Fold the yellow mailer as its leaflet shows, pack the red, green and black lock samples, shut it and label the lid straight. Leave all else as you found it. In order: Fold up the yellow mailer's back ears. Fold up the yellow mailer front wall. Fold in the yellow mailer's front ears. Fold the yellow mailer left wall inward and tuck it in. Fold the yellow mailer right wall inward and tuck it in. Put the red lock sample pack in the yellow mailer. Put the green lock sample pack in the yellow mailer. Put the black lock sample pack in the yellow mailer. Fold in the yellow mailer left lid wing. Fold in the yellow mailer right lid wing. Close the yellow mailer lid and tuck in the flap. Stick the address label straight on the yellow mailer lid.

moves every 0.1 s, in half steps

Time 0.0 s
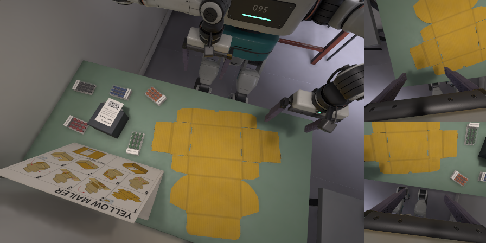C570 R523642348500600500404500528128e458585384 L595645296500600500404500528128e663590324

hold
hold
L494502504501498503500
L483506508504496506500
L474510515509494510500
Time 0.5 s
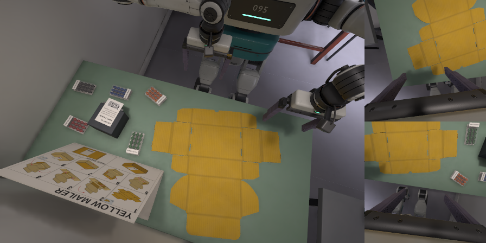C570 R523642348500600500404500528128e458585384 L592646297497600502404496526128e663590324

L463512519512492514500e496502498
L454514526514490517500e496502498
L445512533517486520500e497508497
L436512538522482525500e498514495
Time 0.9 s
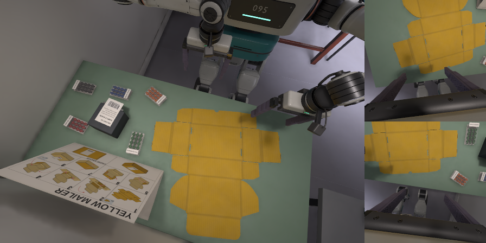C570 R523642348500600500404500528128e458585384 L581649303482597513403480515128e662591323

L426508540526478526500e495510496
L419502541529474528500e493512495
L412494543535470530500e496520494
L408488541541464531500e496520494
